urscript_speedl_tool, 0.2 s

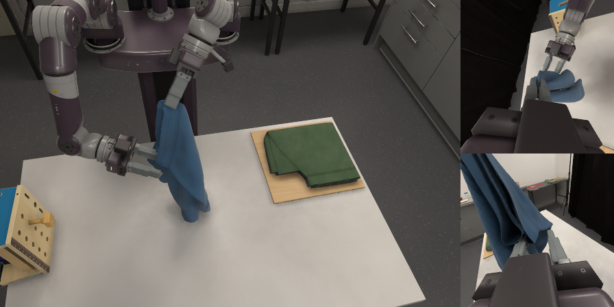R -146 803 551, 96 21 -17, -17 -1 -98, 42. L -104 625 609, -40 71 -58, -15 57 81, 7. Base. Camera 1139, 4 80 60, 100 -5 0

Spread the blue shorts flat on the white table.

speedl(in_tool([0.005, -0.016, 0.001, -0.01, 0.01, -0.03]), a=5) # right
rq_move(202) # right
speedl(in_tool([0.000, 0.000, 0.000, 0.00, 0.00, 0.00]), a=5) # left
rq_move(235) # left
set_base([0.000, 0.000, 0.00])
